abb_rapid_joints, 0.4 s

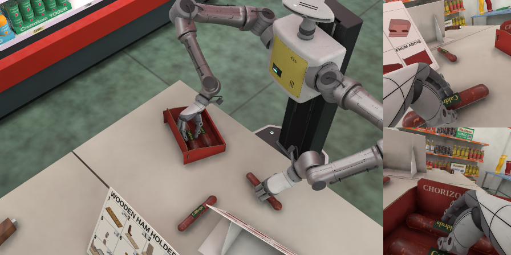R joints 104 43 -104 116 -146 58 -40, 617 9 26, 25 44 -87, 97 -16 20, 32, tips 14 24 134, 25 73 136, 7 73 135, -12 73 131. L joints 63 106 -85 117 -92 17 -141, 511 380 24, 10 -35 -93, -100 -6 -8, 30, tips 14 -24 134, 25 -71 136, 7 -70 136, -11 -72 131. Torso joints 604. Base. Camera 1235 1050 1512, -33 -55 -76, -86 51 0
T_ROB_R: MoveAbsJ [104.2,42.8,-104.1,115.5,-146.2,57.5,-40.0], vmax, fine, tool0;
T_ROB_R: g_MoveTo 32.5;
T_ROB_R: Set_thumb [14.3,24.4,133.9];
T_ROB_R: Set_index [25.1,72.9,135.8];
T_ROB_R: Set_middle [6.9,73.2,135.3];
T_ROB_R: Set_ring [-11.6,73.4,131.1];
T_ROB_L: MoveAbsJ [63.3,106.5,-84.8,117.2,-91.6,17.5,-140.9], vmax, fine, tool0;
T_ROB_L: g_MoveTo 30.2;
T_ROB_L: Set_thumb [14.2,-23.9,134.3];
T_ROB_L: Set_index [25.1,-70.6,135.8];
T_ROB_L: Set_middle [6.7,-70.1,135.7];
T_ROB_L: Set_ring [-11.4,-71.6,130.9];
Set_torso [604.0];
Set_base [0.0,0.0,0.0];

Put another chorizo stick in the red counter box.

T_ROB_R: MoveAbsJ [104.2,42.8,-104.1,115.4,-146.1,57.4,-40.1], vmax, fine, tool0;
T_ROB_R: g_MoveTo 39.0;
T_ROB_R: Set_thumb [13.5,21.4,133.9];
T_ROB_R: Set_index [25.1,74.2,135.8];
T_ROB_R: Set_middle [6.9,78.4,135.4];
T_ROB_R: Set_ring [-11.5,75.1,131.1];
T_ROB_L: MoveAbsJ [63.3,106.4,-84.8,117.2,-91.5,17.4,-141.0], vmax, fine, tool0;
T_ROB_L: g_MoveTo 11.7;
T_ROB_L: Set_thumb [17.3,-56.0,124.3];
T_ROB_L: Set_index [23.1,-52.9,130.6];
T_ROB_L: Set_middle [6.3,-62.7,132.4];
T_ROB_L: Set_ring [-11.4,-64.2,130.6];
Set_base [0.1,0.0,0.0];
